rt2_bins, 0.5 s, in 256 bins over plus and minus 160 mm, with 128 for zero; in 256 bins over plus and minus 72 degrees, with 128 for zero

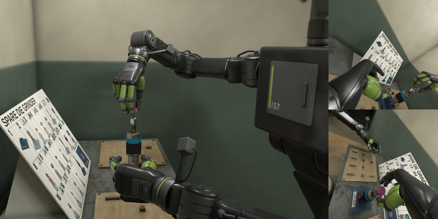R 435 -267 228, -1 0 -100, 65 76 -1, 38, tips 15 20 124, 24 73 125, 7 74 125, -10 41 66, -22 39 59. L 499 -26 162, -18 -98 0, -98 18 0, 25, tips 15 -19 124, 15 -74 125, 7 -43 74, -10 -40 66, -21 -39 59. Base. Camera 651 616 415, -33 -92 -20, -94 33 2

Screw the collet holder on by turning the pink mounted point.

0 128 128 130 129 128 233 152 128 128 128 128 128 128 128 128 128 128 128 128 128 128 128 128 128 128 128 128 128 190 128 128 128 128 128 128 128 128 128 128 128 128 128 128 128 128 128 128
